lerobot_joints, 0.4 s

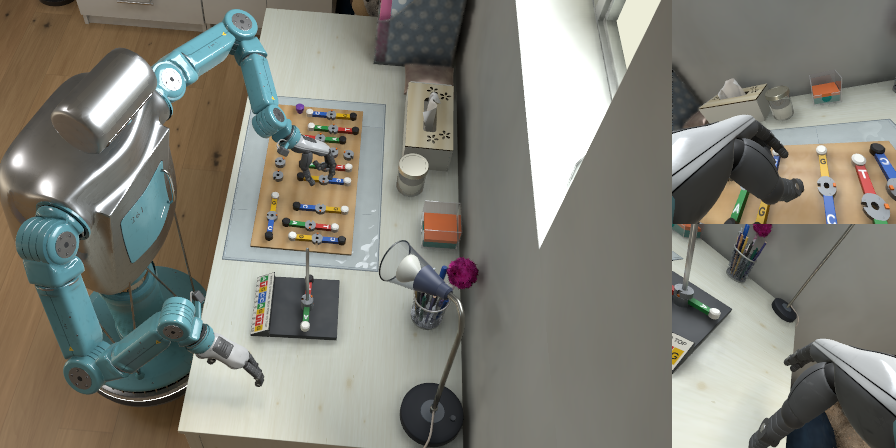R joints 29 27 -8 128 23 -103 22, 492 -263 118, 0 0 -100, 100 0 0, 96, tips 15 -12 123, 21 106 124, 4 106 125. L joints 54 80 -68 134 23 -67 121, 469 333 88, 29 -30 -91, -72 -69 0, 22, tips 15 -21 124, 15 -73 125, 7 -43 74. Torso joints 237. Base. Camera 877 -816 1630, -17 54 -82, 94 34 3
{"right_j1.pos": 29.3, "right_j2.pos": 26.7, "right_j3.pos": -7.7, "right_j4.pos": 127.6, "right_j5.pos": 23.0, "right_j6.pos": -102.7, "right_j7.pos": 22.2, "right_grip.pos": 100, "right_thumb_x.pos": 15.0, "right_thumb_y.pos": -12.0, "right_thumb_z.pos": 123.1, "right_index_x.pos": 21.2, "right_index_y.pos": 105.6, "right_index_z.pos": 124.3, "right_middle_x.pos": 4.0, "right_middle_y.pos": 106.3, "right_middle_z.pos": 125.3, "left_j1.pos": 54.3, "left_j2.pos": 80.2, "left_j3.pos": -67.8, "left_j4.pos": 133.8, "left_j5.pos": 23.5, "left_j6.pos": -67.0, "left_j7.pos": 120.7, "left_grip.pos": 23, "left_thumb_x.pos": 14.8, "left_thumb_y.pos": -21.2, "left_thumb_z.pos": 124.1, "left_index_x.pos": 15.1, "left_index_y.pos": -72.8, "left_index_z.pos": 125.2, "left_middle_x.pos": 6.7, "left_middle_y.pos": -43.0, "left_middle_z.pos": 73.6, "t1.pos": 237.3, "forward.pos": 0.0, "left.pos": 0.0, "turn_left.pos": 0.0}

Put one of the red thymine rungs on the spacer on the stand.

{"right_j1.pos": 29.4, "right_j2.pos": 26.7, "right_j3.pos": -7.7, "right_j4.pos": 127.6, "right_j5.pos": 22.9, "right_j6.pos": -102.8, "right_j7.pos": 22.2, "right_grip.pos": 100, "right_thumb_x.pos": 15.0, "right_thumb_y.pos": -12.0, "right_thumb_z.pos": 123.1, "right_index_x.pos": 21.2, "right_index_y.pos": 105.6, "right_index_z.pos": 124.3, "right_middle_x.pos": 4.0, "right_middle_y.pos": 106.3, "right_middle_z.pos": 125.3, "left_j1.pos": 48.9, "left_j2.pos": 86.9, "left_j3.pos": -68.0, "left_j4.pos": 133.0, "left_j5.pos": 21.3, "left_j6.pos": -74.4, "left_j7.pos": 139.9, "left_grip.pos": 23, "left_thumb_x.pos": 15.0, "left_thumb_y.pos": -21.5, "left_thumb_z.pos": 124.1, "left_index_x.pos": 15.1, "left_index_y.pos": -72.7, "left_index_z.pos": 125.2, "left_middle_x.pos": 6.7, "left_middle_y.pos": -43.1, "left_middle_z.pos": 73.7, "t1.pos": 237.3, "forward.pos": -0.2, "left.pos": 0.2, "turn_left.pos": 0.0}
